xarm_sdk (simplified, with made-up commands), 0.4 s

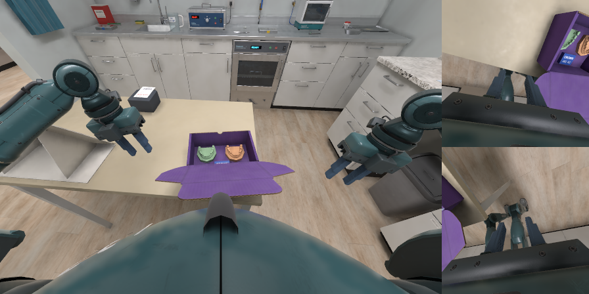R 314 -319 942, -7 21 -98, -26 -95 -18, 40. L 392 237 962, -5 -21 -98, 8 -98 20, 40. Base. Head 0 49. Camera 108 0 1296, 66 0 -75, 0 -100 0
right.set_servo_cartesian([313.8, -318.6, 941.6, -169.3, 7.1, -14.1])
right.set_gripper_position(311)
left.set_servo_cartesian([392.4, 236.9, 961.8, 168.4, 3.6, 3.7])
left.set_gripper_position(307)
base.move(0.0, 0.0, 0.0)
head.move(0.0, 48.6)

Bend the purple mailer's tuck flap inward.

right.set_servo_cartesian([321.1, -285.5, 940.2, -143.9, 23.6, -18.6])
left.set_servo_cartesian([372.4, 206.5, 990.3, 139.9, 16.7, 10.2])
base.move(0.0, 0.1, 0.0)
head.move(0.1, 48.6)
